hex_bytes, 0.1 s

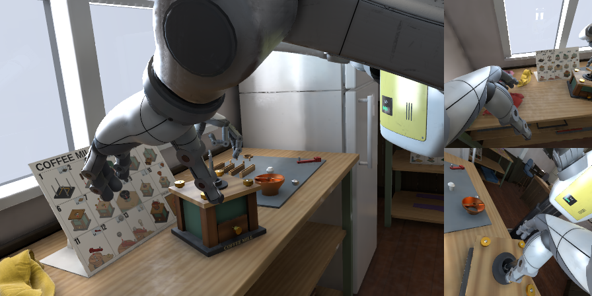R -36 254 1024, 3 100 -1, 99 -3 10, 89, tips 10 -3 134, 26 105 135, 7 100 135, -11 43 71. L -75 132 425, 8 86 51, 94 10 -32, 104, tips 9 10 133, 25 -112 135, 6 -113 135, -11 -113 131. Base. Camera 473, -2 23 97, 100 8 0

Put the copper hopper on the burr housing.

8D38D184C8178176FF4D68068288038017CB7FE8007D28038008008008078027FF800800800000800800800800800800800800800800800800800800800
